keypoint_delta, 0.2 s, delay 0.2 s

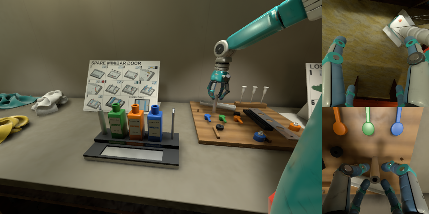R 276 198 599, -1 100 0, -62 0 79, 34, tips 0 -24 123, 24 0 123, 0 24 123, -24 0 124. L -403 -118 -118, 0 100 0, 70 0 71, 126, tips 0 73 123, 73 0 123, 0 -73 123, -73 0 123. Base. Head -46 23. Camera 1106, 0 39 92, 100 0 0

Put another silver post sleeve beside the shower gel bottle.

R500500500488500515512500485t500510500i492500500m500490500r510500500 L500500500 B500500500 E501500
